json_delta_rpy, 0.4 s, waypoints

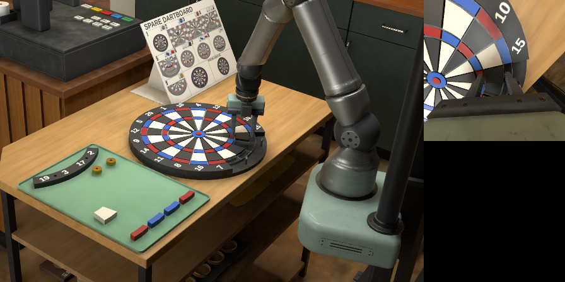R 374 -228 44, 0 0 -100, -96 -28 0, 48. Base. Camera 75 1518 1029, 19 -84 -50, -96 -26 7

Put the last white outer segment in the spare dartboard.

{"arm": {"position": {"x": 1.8, "y": 4.2, "z": 14.5}, "rotation": {"roll": -0.4, "pitch": -0.3, "yaw": 0.0}, "grip": 0.48}, "base": {"forward": -0.1, "left": -0.1, "turn_left": 0.0}}
